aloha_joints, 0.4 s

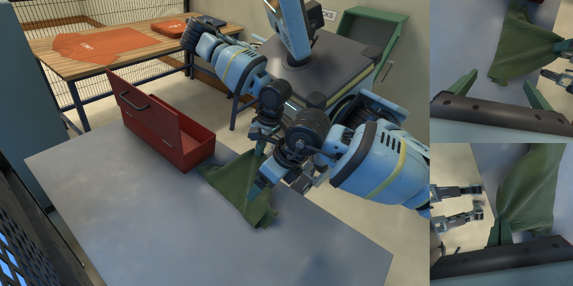R joints 146 -4 -95 111 -70 76 6, 297 90 91, 3 1 -100, 96 26 3, 2. L joints 145 64 -95 126 112 -83 -12, 405 230 142, 5 -24 -97, -97 -26 1, 100. Torso joints 356. Base. Camera 739 483 610, -42 -62 -66, -86 51 7
[2.536, 1.115, -1.663, 2.208, 1.959, -1.456, -0.204, 0.91, 2.550, -0.062, -1.656, 1.946, -1.222, 1.320, 0.112, 0.02, 0.356, 0.000, 0.000, 0.000]

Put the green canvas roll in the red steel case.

[2.536, 1.115, -1.663, 2.208, 1.959, -1.456, -0.204, 0.91, 2.469, -0.082, -1.720, 1.954, -1.258, 1.274, 0.124, 0.00, 0.356, 0.000, 0.000, 0.000]
